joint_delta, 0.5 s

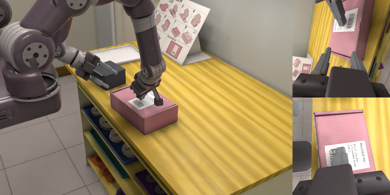R joints -4 47 33 87 -90 -35 0, 466 -32 96, 14 58 -80, 98 6 21, 0. L joints -11 27 62 110 -14 -72 -77, 394 73 140, 71 -38 -59, -64 -2 -76, 50. Torso joints 787. Base. Camera -101 -976 737, 46 73 -51, 85 -53 -1

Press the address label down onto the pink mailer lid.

R501500539498549499439500 L500501499498500502501500 B500500500
